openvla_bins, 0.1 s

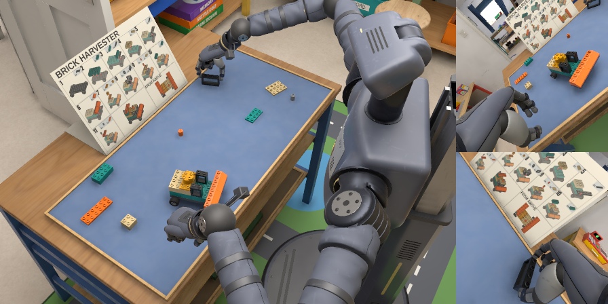R -63 -270 1641, 0 65 76, -98 -15 12, 38, tips 15 10 125, 15 82 125, 6 44 68, -9 40 60, -21 40 54. L -90 205 1112, 1 65 76, 77 48 -42, 23, tips 15 -28 125, 23 -66 125, 6 -66 125, -10 -41 66, -21 -40 59. Base. Camera 1859, 0 -65 -76

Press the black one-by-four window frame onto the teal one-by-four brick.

128 125 124 128 128 128 61 128 128 128 128 128 128 128 128 127 128 128 128 128 128 127 128 128 128 128 128 128 61 128 128 128 128 128 128 128 128 128 128 128 128 128 128 128 128 128 128
